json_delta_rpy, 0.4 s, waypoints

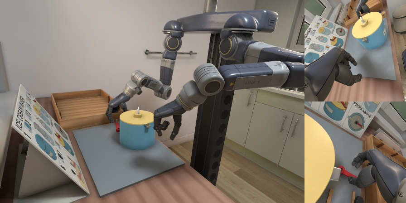R 456 -124 60, 0 0 -100, 97 -25 0, 32, tips 15 23 125, 23 71 126, 6 70 125, -10 40 67, -21 39 60. L 427 249 150, 0 0 -100, -50 87 0, 16, tips 15 -25 125, 15 -69 126, 6 -43 74, -10 -40 66, -21 -39 59. Base. Camera 772 688 445, -51 -80 -31, -85 52 5

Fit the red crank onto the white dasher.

{"right": {"position": {"x": -2.8, "y": 1.1, "z": -31.6}, "rotation": {"roll": -0.6, "pitch": 0.1, "yaw": 0.0}, "thumb": {"thumb_x": 0.3, "thumb_y": -0.2, "thumb_z": 0.0}, "index": {"index_x": -0.1, "index_y": -0.4, "index_z": 0.2}, "middle": {"middle_x": 0.0, "middle_y": 0.2, "middle_z": 0.1}, "ring": {"ring_x": 0.0, "ring_y": 0.0, "ring_z": 0.1}, "little": {"little_x": 0.2, "little_y": 0.0, "little_z": 0.1}}, "left": {"position": {"x": -0.4, "y": 0.2, "z": -1.0}, "grip": 0.16, "thumb": {"thumb_x": 0.2, "thumb_y": 0.6, "thumb_z": 0.0}, "index": {"index_x": -0.1, "index_y": 0.3, "index_z": -0.1}, "middle": {"middle_x": 0.0, "middle_y": -0.2, "middle_z": 0.1}, "ring": {"ring_x": -0.1, "ring_y": 0.1, "ring_z": -0.5}, "little": {"little_x": 0.3, "little_y": 0.0, "little_z": 0.0}}, "base": {"forward": -0.1, "left": 0.0, "turn_left": 0.0}}
